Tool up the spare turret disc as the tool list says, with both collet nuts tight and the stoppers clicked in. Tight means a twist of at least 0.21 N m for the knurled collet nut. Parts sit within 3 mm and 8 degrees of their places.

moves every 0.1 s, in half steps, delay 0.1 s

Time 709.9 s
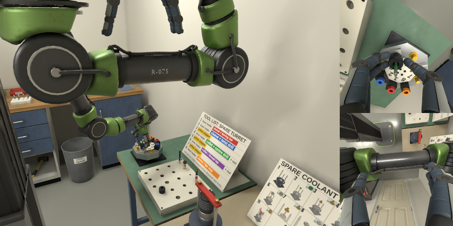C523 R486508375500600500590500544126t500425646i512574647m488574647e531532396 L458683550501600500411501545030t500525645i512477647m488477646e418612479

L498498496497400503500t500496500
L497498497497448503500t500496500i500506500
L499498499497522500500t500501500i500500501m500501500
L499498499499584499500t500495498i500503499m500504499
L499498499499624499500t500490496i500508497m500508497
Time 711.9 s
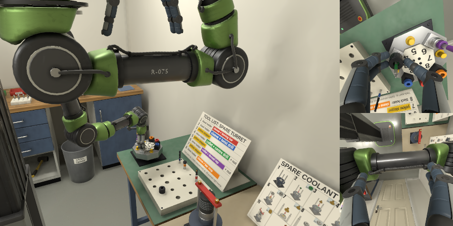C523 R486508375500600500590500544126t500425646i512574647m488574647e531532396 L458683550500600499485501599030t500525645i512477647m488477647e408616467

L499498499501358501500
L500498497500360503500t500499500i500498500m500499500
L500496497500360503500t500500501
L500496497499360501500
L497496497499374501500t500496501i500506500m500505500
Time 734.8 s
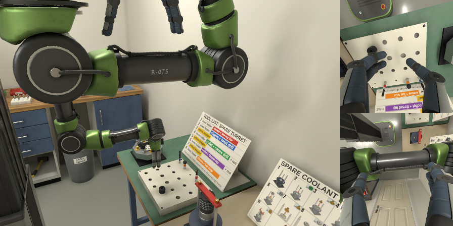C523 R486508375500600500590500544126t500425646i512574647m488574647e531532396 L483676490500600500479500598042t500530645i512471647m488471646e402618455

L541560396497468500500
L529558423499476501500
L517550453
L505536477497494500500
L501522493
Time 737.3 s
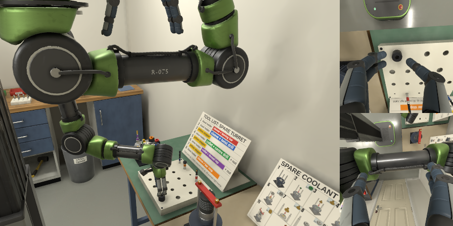C523 R486508374500600500590500544126t500425646i512574647m488574647e531532396 L487686456500600500470500596042t500530645i512471647m488471646e407617453

L494520475
L498518490
hold
hold
L497500500500502500500
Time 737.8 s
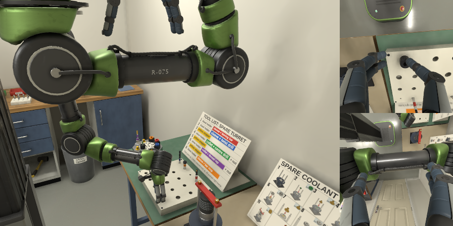C523 R486508375500600500590500544126t500425646i512574647m488574647e531532396 L486689453500600500472500596042t500530645i512471647m488471646e408617452

hold
hold
hold
L497490497
L494482494
L493478490
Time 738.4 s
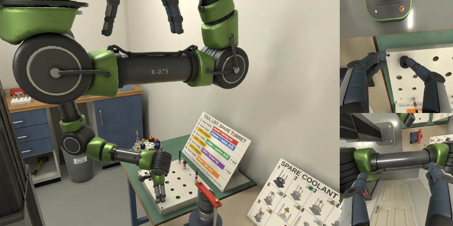C523 R486508374500600500590500544126t500425646i512574647m488574647e531532396 L486689452500600500472500596042t500530645i512471647m488471646e407617452

L491482489
L493496490
L494512494
L496518499
L497516500
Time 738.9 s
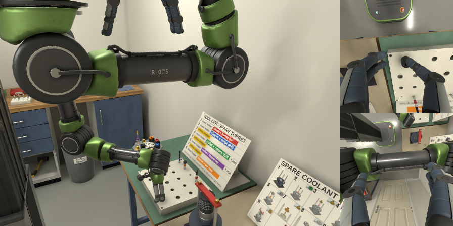C523 R486508374500600500590500544126t500425646i512574647m488574647e531532396 L485687451500600500472500596042t500530645i512471647m488471646e407617452

hold
L499504499
hold
hold
hold
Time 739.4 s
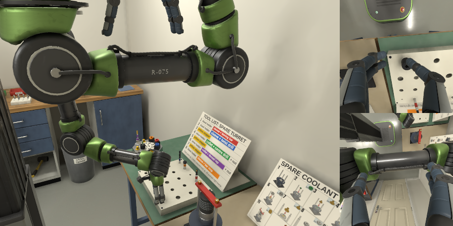C523 R486508374500600500590500544126t500425646i512574647m488574647e531532396 L485689451500600500472500596042t500530645i512471647m488471646e407617452

L497506500
L497516500
L497530500
L499540501t500496500i500505499m500504500
L497540500t500495500i500506499
L499532501m500505500
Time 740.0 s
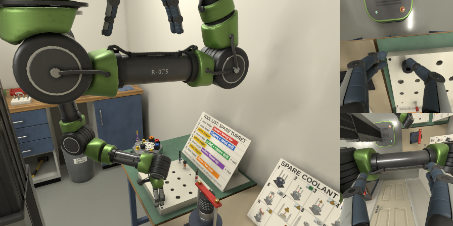C523 R486508374500600500590500544126t500425646i512574647m488574647e531532396 L485694451500600500472500596039t500528645i512472647m488472646e408617452

L499518499t500495500i500505500m500504500
Lt500495500i500504500m500504500
Lt500495500i500504500m500504500
Lt500495500i500504500m500504500
Lt500495500i500504500m500504500
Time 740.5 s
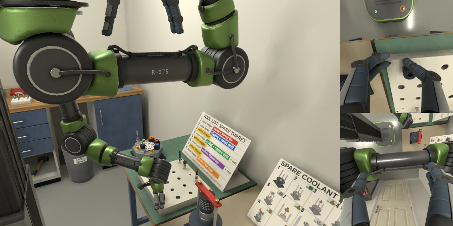C523 R486508374500600500590500544126t500425646i512574647m488574647e531532396 L485698451500600500472500596025t500521645i512479646m488478646e409617452

Lt500495500i500504500m500504500
Lt500495500i500504500m500504500
L497498503t500495500i500504500m500504500
L495490509500498500500t500495500i500504500m500504500
L492478520500494500500t500495500i500504500m500504500
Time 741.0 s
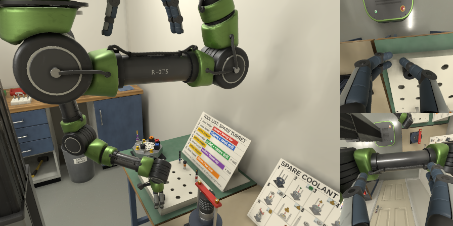C523 R486508374500600500590500544126t500425646i512574647m488574647e531532396 L485698451500600500472500596012t500514645i512485646m488484646e409617452

L484464546500486500500t500495500i500504500m500504500
L476454574499480499500t500495500i500504500m500504500
L466448600500472500500t500495500i500504500m500504500
L460446617500468500500i500504500m500504500
L456446624501466501500i500504500m500505500
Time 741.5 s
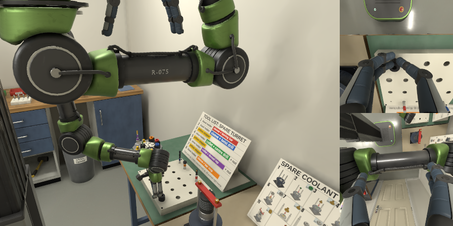C523 R486508374500600500590500544126t500425646i512574647m488574647e531532396 L481689464500600499461501592000t500507645i512490646m488489646e402618454

L456448627500466500500i500505500m500505500
L456448627503466500500m500505500
L456450627503464500500t500497499i500501499m500501499
L458450628503464500500t500494497i500503498m500503498
L456452630501464501500t500491496i500505497m500505497
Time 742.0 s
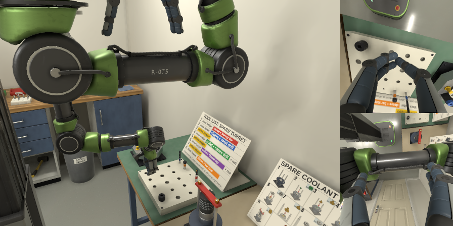C523 R486508375500600500590500544126t500425646i512574647m488574647e531532396 L473679490500600499439501579000t500505645i512494646m488494646e400618455

L458454631501464501500t500495498i500504499m500503499
L458454631501464501500t500499500i500501500m500501500
L458456631501464501500i500501500
L456456633501464501500
L455458631501464501500
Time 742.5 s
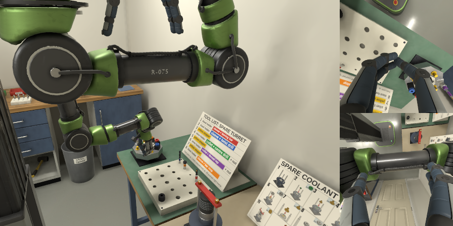C523 R486508375500600500590500544126t500425646i512574647m488574647e531532396 L464670517501600499421501561000t500503645i512494646m488494646e406617461

L455458631501464501500
L456460633501464501500
L456462633501464501500
L456466633501464501500
L456468633501464501500
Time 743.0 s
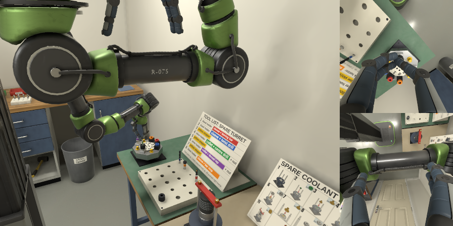C523 R486508375500600500590500544126t500425646i512574647m488574647e531532396 L456662545500600499408501539000t500503645i512494646m488494646e416613476

L456476627501466501500
L459486618503468500500
L468504588503476500500
L479518557503484500500
L489524526501492501500
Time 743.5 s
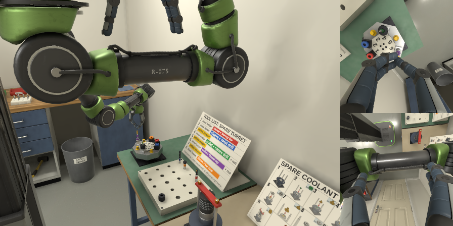C523 R486508375500600500590500544126t500425646i512574647m488574647e531532396 L448659569500600499401501517000t500503645i512494646m488494646e420606493

L495518509
L497510500
hold
L500500497
hold
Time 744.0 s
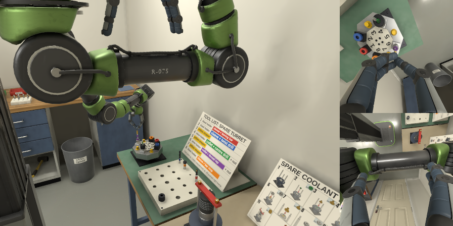C523 R486508375500600500590500544126t500425646i512574647m488574647e531532396 L448662572500600499401500515000t500503645i512494646m488494646e421606495

hold
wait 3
L500496494
hold
hold
hold
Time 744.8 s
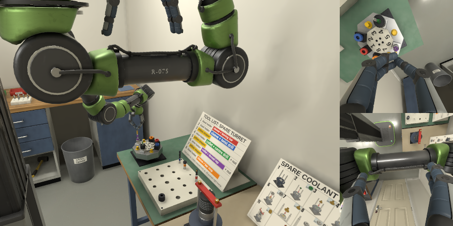C523 R486508375500600500590500544126t500425646i512574647m488574647e531532396 L448662571500600499401500515000t500503645i512494646m488494646e421606495

hold
L502494486500502500500t500501500i500499500m500499500
L508492472500506500500t500511501i500490501m500490501
L518494443500514500500t500520501i500481501m500481501
L531500416500522500500t500525500i500478500m500479500
L541508390501530499500i500484500
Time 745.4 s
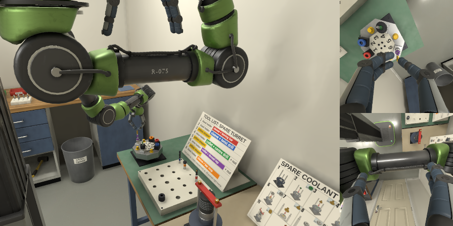C523 R486508375500600500590500544126t500425646i512574647m488574647e531532396 L450662564500600499402500521023t500520646i512480647m488480647e420609488

L547512376500534500500
L548518369500536500500
L548520369499536499500t500501500
L548524369499536499500
L549526370499536499500
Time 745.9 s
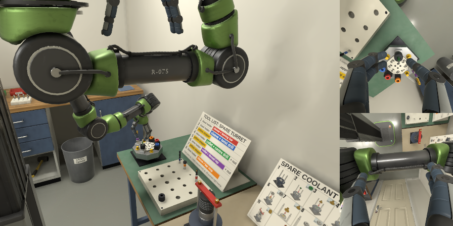C523 R486508375500600500590500544126t500425646i512574647m488574647e531532396 L461666535500600500412500547042t500530645i512471647m488471646e414615470

L549526370499536499500
L549528370499536499500
L548528369499536499500
L548530369499536499500
L546530370499534499500
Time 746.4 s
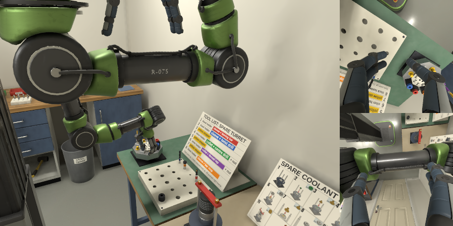C523 R486508375500600500590500544126t500425646i512574647m488574647e531532396 L471671511500600500425500566042t500530645i512471647m488471646e407617459

L548530372499534499500
L548532372499534499500
L548534372499536499500
L548536372499536499500
L548538372499536499500
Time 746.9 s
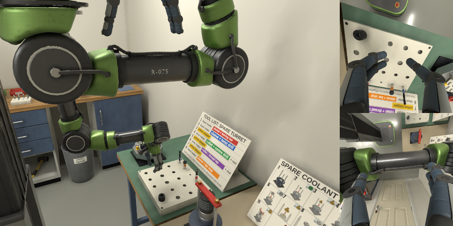C523 R486508375500600500590500544126t500425646i512574647m488574647e531532396 L480678484500600500444500583042t500530645i512471647m488471646e405618456

L547538379499534499500
L544538387497530500500
L532536412497524500500
L524534437497516500500
L512526467499510499500
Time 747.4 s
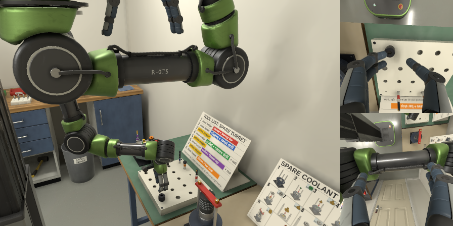C523 R486508374500600500590500544126t500425646i512574647m488574647e531532396 L489686463500600500462500593042t500530645i512471647m488471646e410617453

L504520484
hold
hold
hold
hold
hold
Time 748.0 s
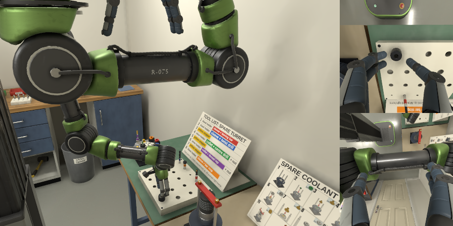C523 R486508374500600500590500544126t500425646i512574647m488574647e531532396 L489689461500600500464500593042t500530645i512471647m488471646e411617453

L499500501
L497500503
hold
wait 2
L500506500
L500516500
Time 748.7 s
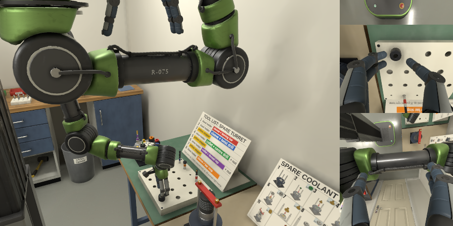C523 R486508374500600500590500544126t500425646i512574647m488574647e531532396 L489689461500600500464500593042t500530645i512471647m488471646e411617453

L500532500
L500542500t500496500i500505500m500504500
L500540500
L499532499t500495500i500505500m500504500
L497518500t500495500i500506500m500504500
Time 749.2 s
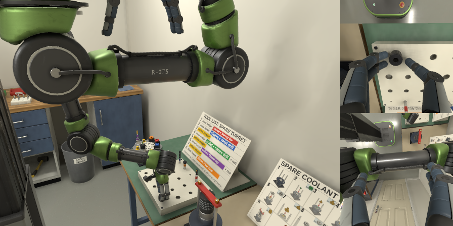C523 R486508374500600500590500544126t500425646i512574647m488574647e531532396 L490697461500600500464500593034t500527645i512476647m488475646e413617453

Lt500496500i500505500m500504500
Lt500496500i500505500m500504500
Lt500496500i500501499m500504500
Lt500501500m500504500
Lt500501500m500504500
Lt500497499i500504499m500501499
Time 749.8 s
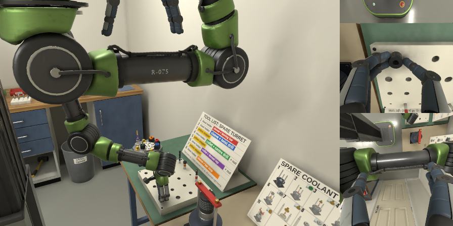C523 R486508374500600500590500544126t500425646i512574647m488574647e531532396 L490698461500600500464500593027t500523646i512479646m488479647e413616453

L497498500t500492498i500506499m500502499
L493488507500498500500
L491476519500494500500m500503499
L480462547500486500500m500504499
L469450576500478500500
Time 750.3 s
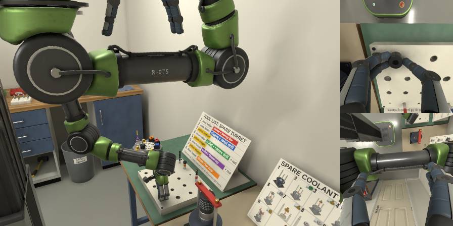C523 R486508374500600500590500544126t500425646i512574647m488574647e531532396 L489696463500600500463500593025t500521645i512479647m488479646e412617454

L459442601500472500500i500506498
L453440616500468500500t500494498i500507498m500505499
L449442623500466500500t500493498i500508498
L449444626501466501500t500492498m500506499
L448444627501464501500
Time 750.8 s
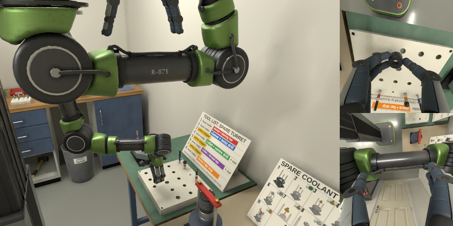C523 R486508375500600500590500544126t500425646i512574647m488574647e531532396 L481684485500600499444501583024t500521645i512480646m488480646e405618456

L448444627501464501500
L446446629501464501500
L448448630503464500500
L448450630503464500500
L448452630501464501500
